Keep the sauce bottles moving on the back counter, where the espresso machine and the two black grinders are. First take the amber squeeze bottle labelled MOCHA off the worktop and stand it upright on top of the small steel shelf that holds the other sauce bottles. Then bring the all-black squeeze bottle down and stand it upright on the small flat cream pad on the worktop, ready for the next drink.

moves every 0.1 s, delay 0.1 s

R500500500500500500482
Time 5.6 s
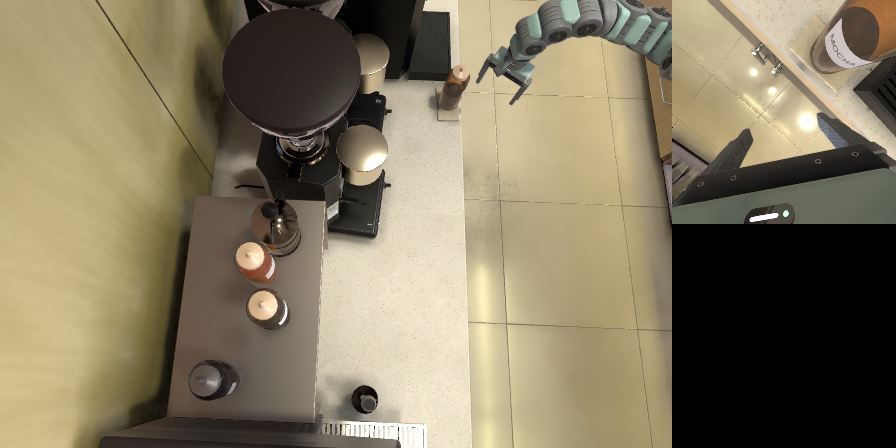C574 R626835456496600499420497559110e683760460

R499495504500502498500
R498487510500504496500e486491508
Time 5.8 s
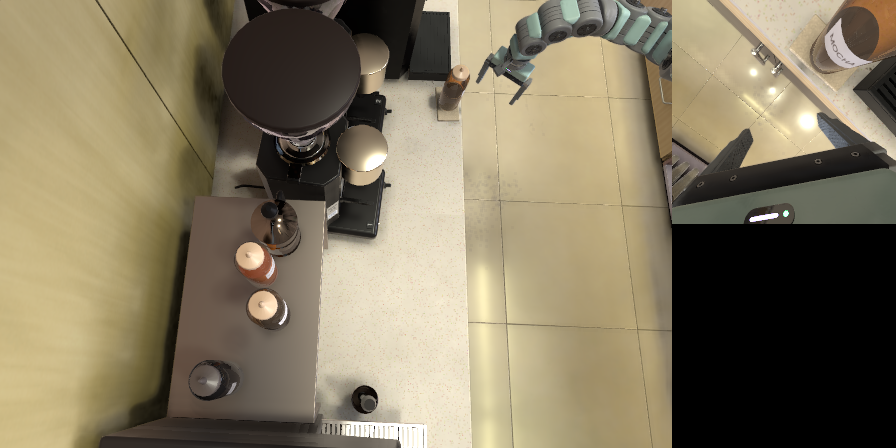C574 R626834456497600499420498560110e682760460

R493480516500507498500e489486512
R487476521501510504500e498486512
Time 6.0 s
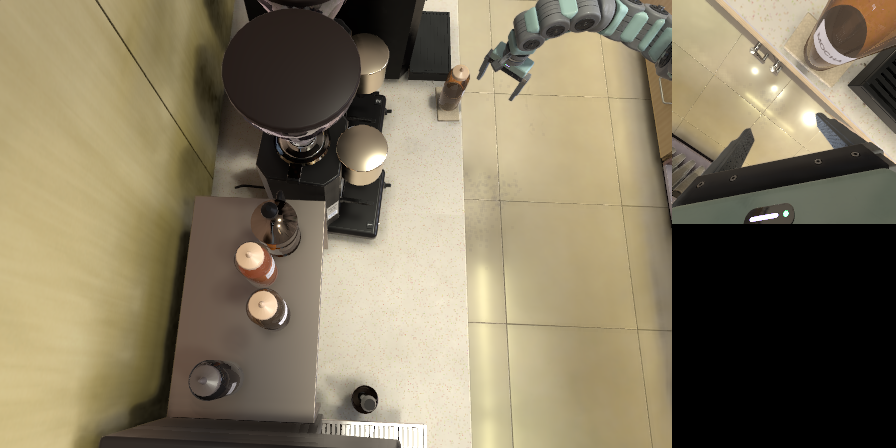C574 R624830459499600499423500564097e680757462

R482475520499510510500
R480478516496509514500
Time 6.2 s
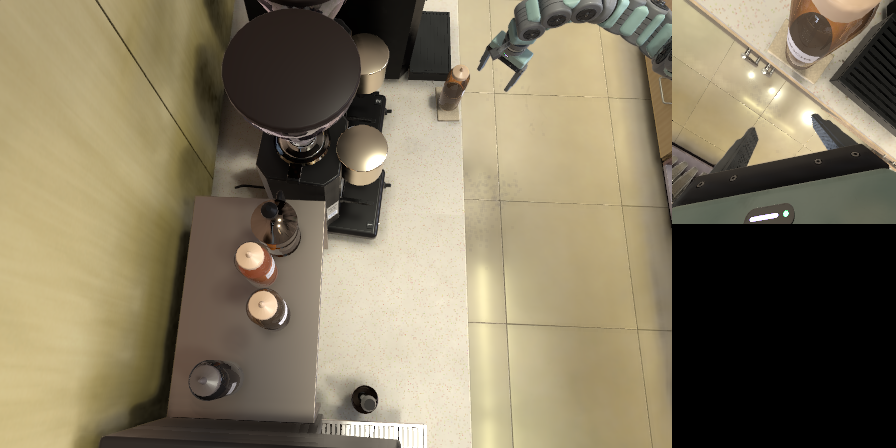C574 R620825464492600499429495570092e681754465

R480480512494509515500
R481481507492509515500e519497508
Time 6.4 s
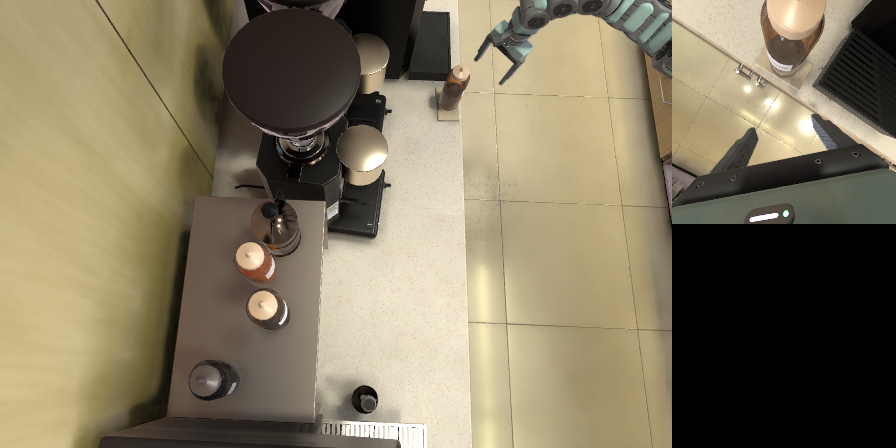C574 R616820466481598496434491575092e684754466

R480480500490509515500e517498507
R482480494488509513500
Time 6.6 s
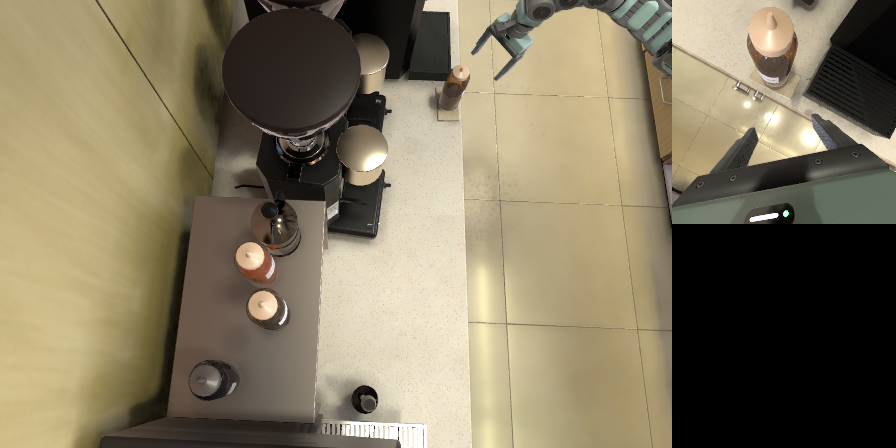C574 R613817467473596492439489578092e686754467

R482479489488509513500
R483478485488509512500
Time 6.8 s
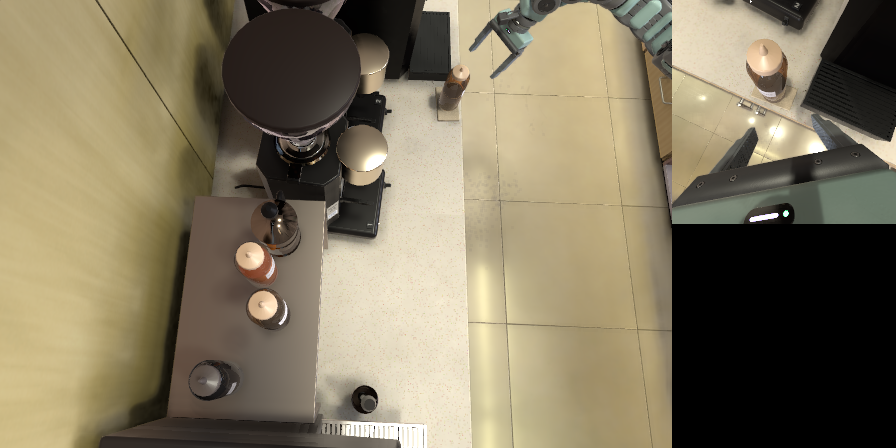C574 R608811465461591484447492584092e690755468

R486480482489508510500
R487482481490507509500
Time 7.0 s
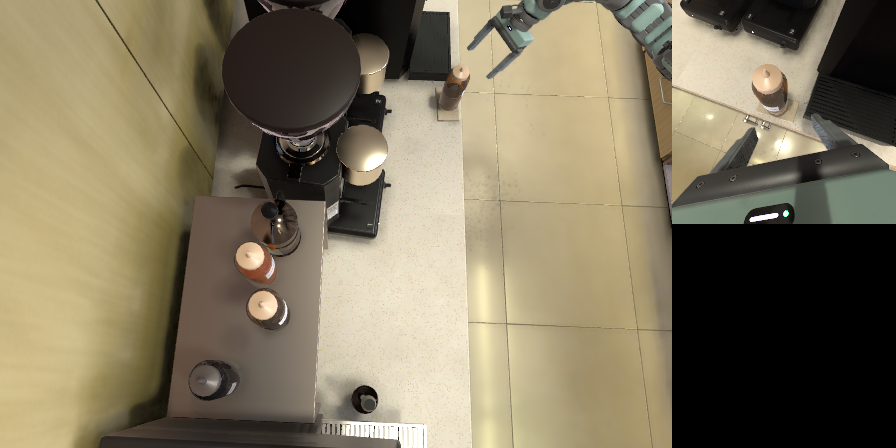C574 R605807461453586480453495588092e692757467

R490486484492507508500
R492489487494505506500
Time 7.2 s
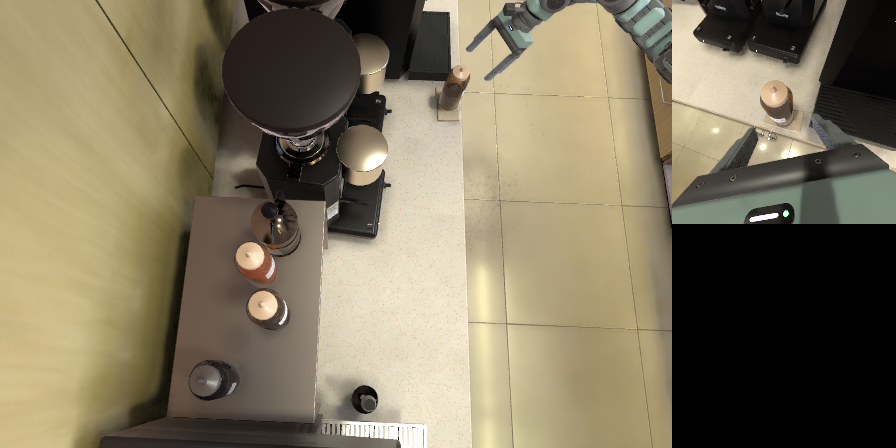C574 R603804457448582477458498591092e693759465

R495493492496503504500
R497496496
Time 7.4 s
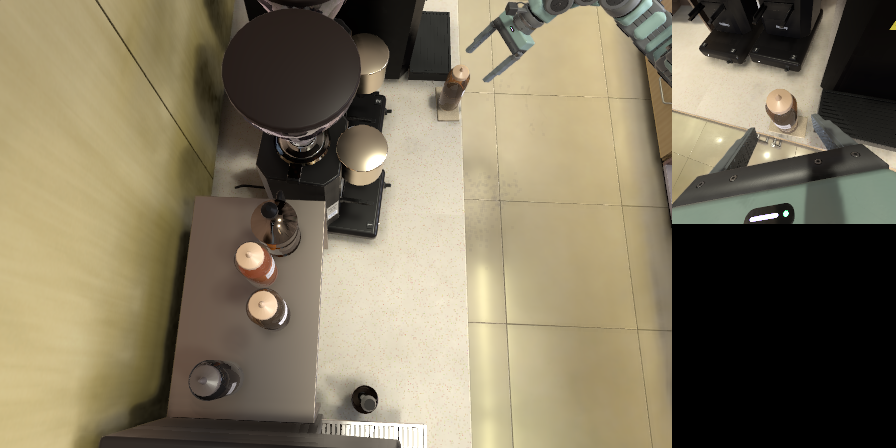C574 R602802455445580476460500592092e694760464

hold
hold
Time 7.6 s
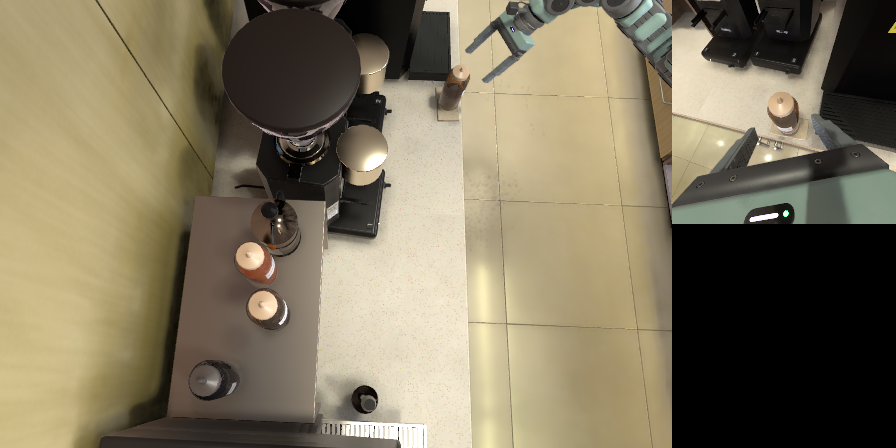C574 R601802455444579476460500592092e694760463

R499502500
R494508498
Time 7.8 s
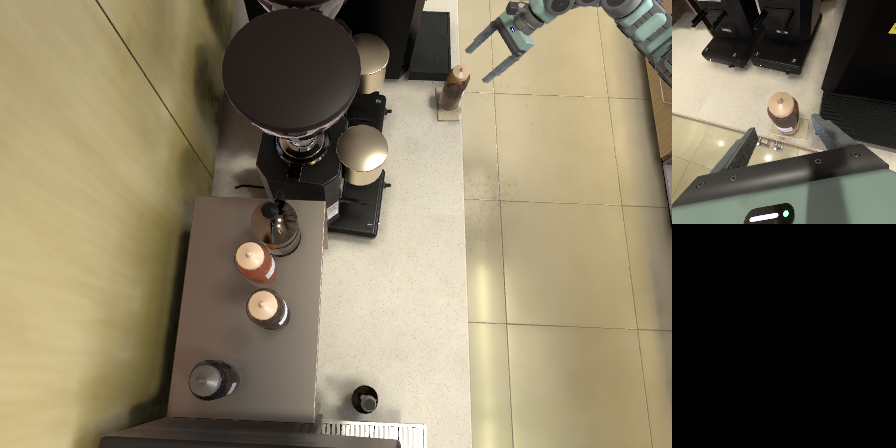C574 R601802455444579476460500592092e694760463

R489515495
R484522492e489507495
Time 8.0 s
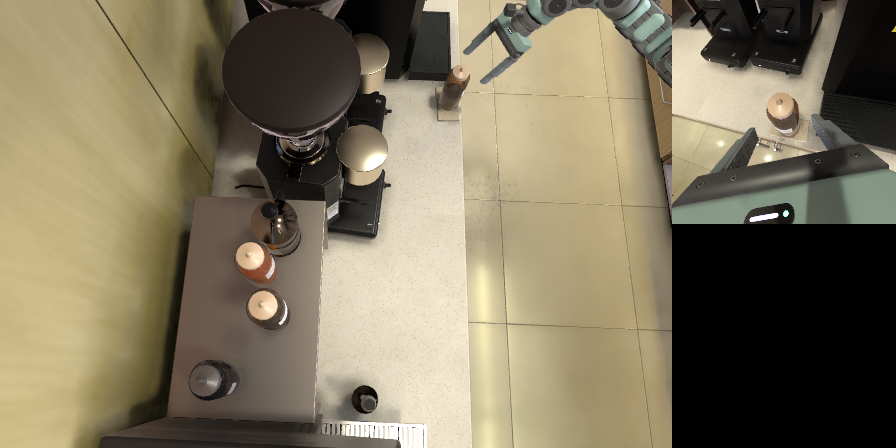C574 R599805454444579476460500592092e692762463

R481526492e487508495
R481525493
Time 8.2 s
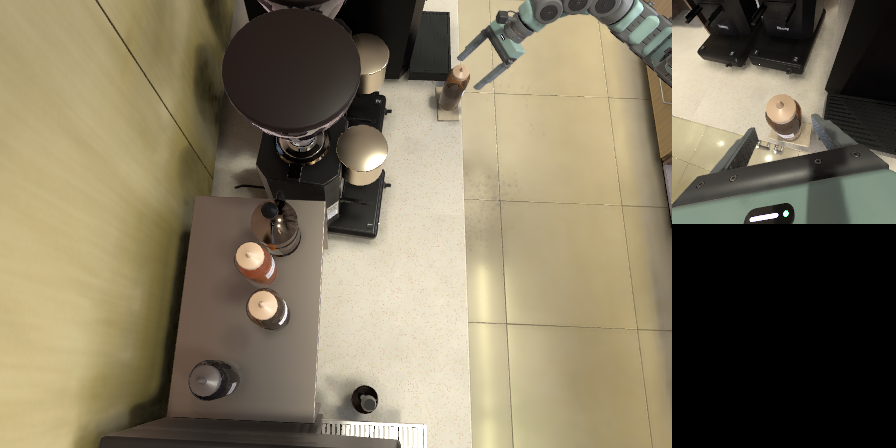C574 R595810452444579475460500592092e689764462

R484522493
R488517495
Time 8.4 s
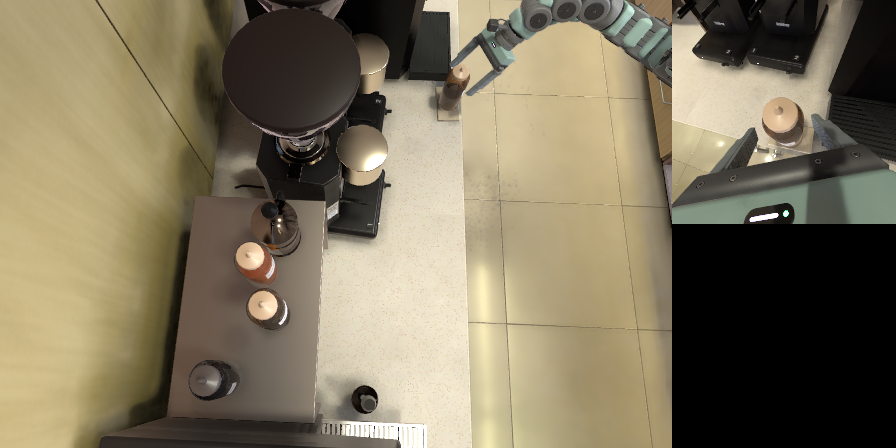C574 R592814451444579475460501592092e687765461

R491512497
R495506499
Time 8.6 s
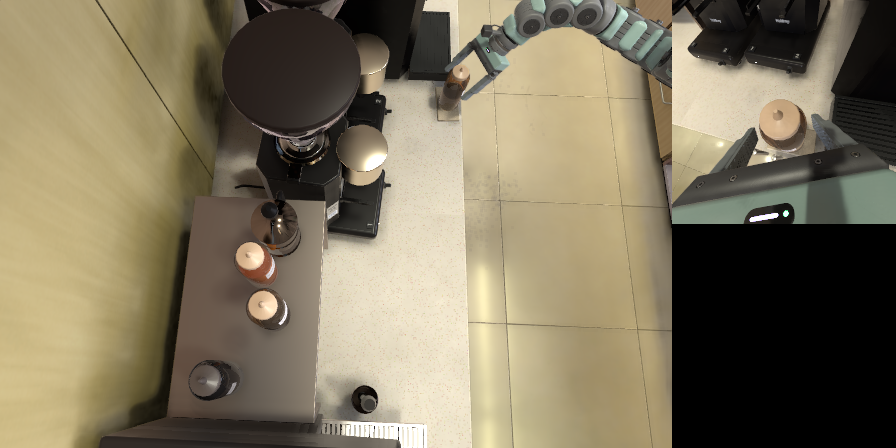C574 R589818450444579476460500592092e684767459

hold
hold
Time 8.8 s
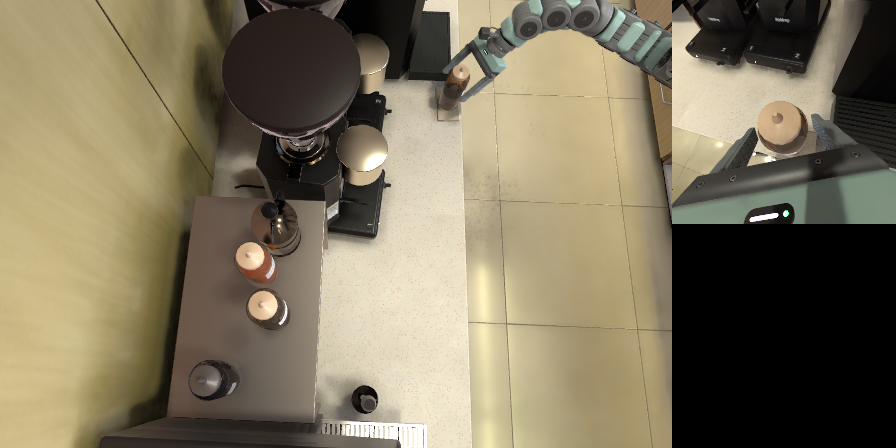C574 R589819450444579476460500592092e684768459

R500500500500500500466
hold
R500500500
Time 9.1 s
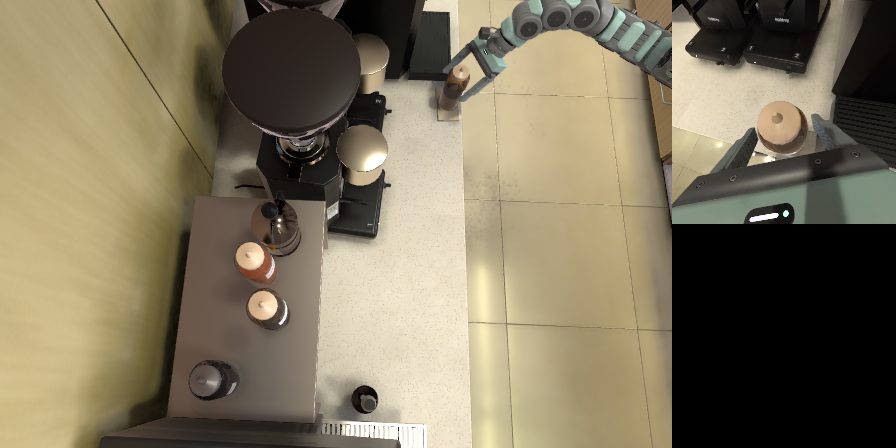C574 R589819449444579476460500592092e684768459

hold
hold
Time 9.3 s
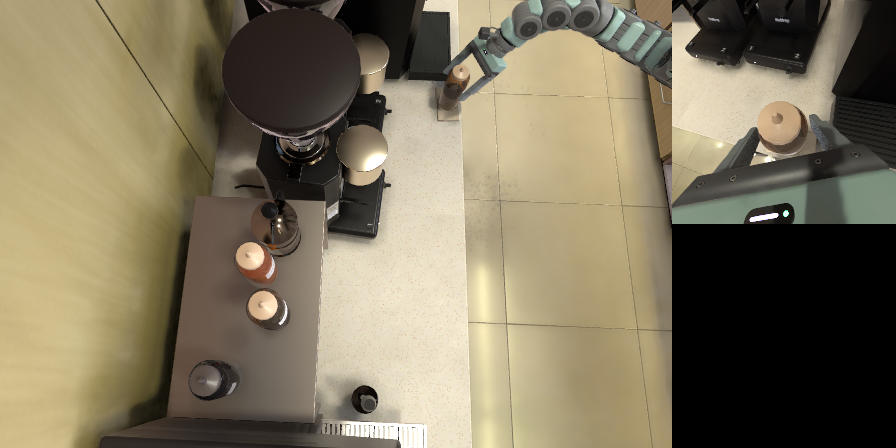C574 R589819449444579476460500592076e684768459

hold
hold
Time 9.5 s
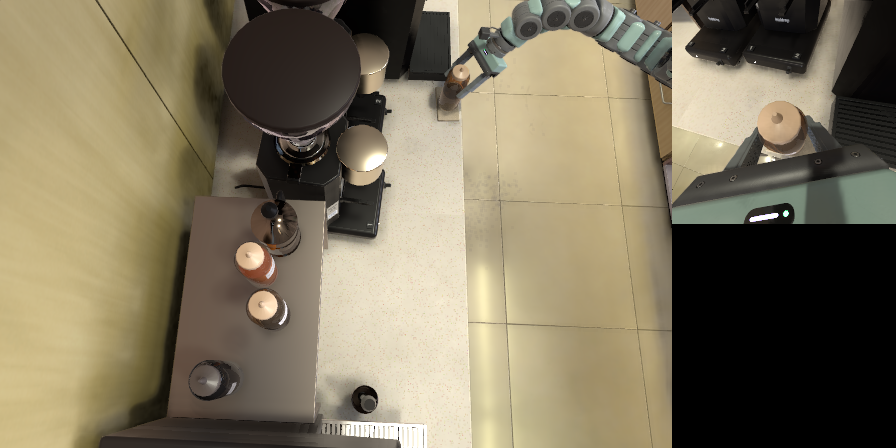C574 R589819450444579476460500592063e684768459

hold
R500500500500500500494
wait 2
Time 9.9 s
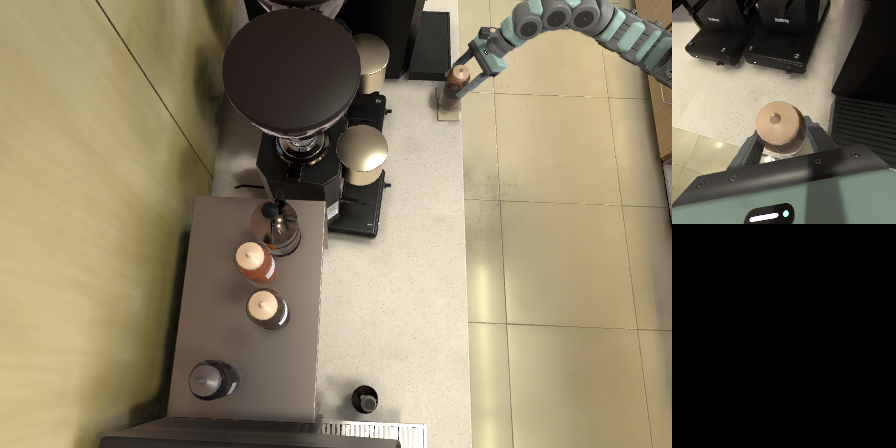C574 R589819450444579476460500592062e684768459

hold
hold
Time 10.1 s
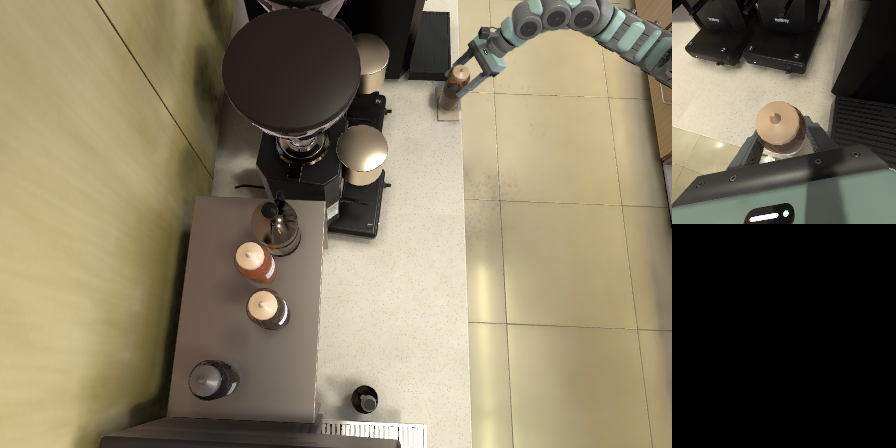C574 R589819450444579476460500592062e684768459

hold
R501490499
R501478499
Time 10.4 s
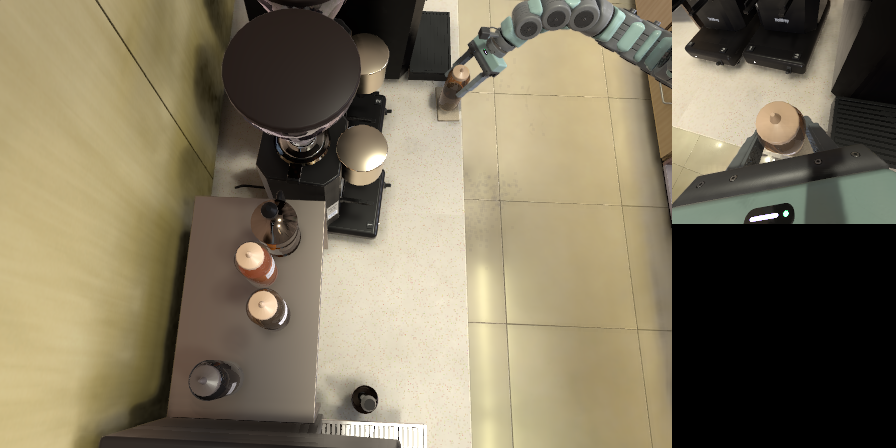C574 R589818450444579476460500592062e684767459

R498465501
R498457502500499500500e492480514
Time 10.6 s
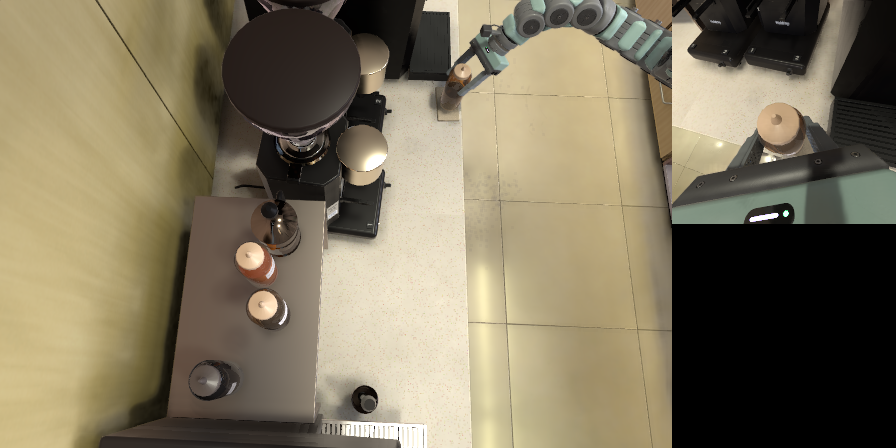C574 R589812449444579476460499592063e683764460

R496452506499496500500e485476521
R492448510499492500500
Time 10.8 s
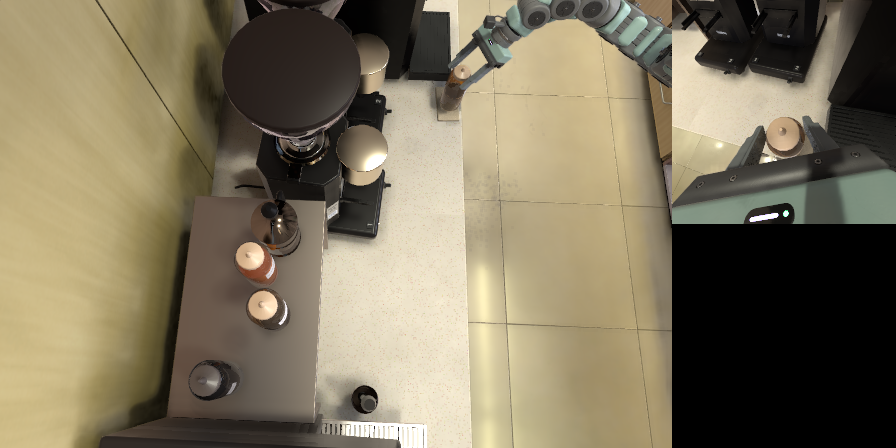C574 R589803450444579476459499591063e681759464

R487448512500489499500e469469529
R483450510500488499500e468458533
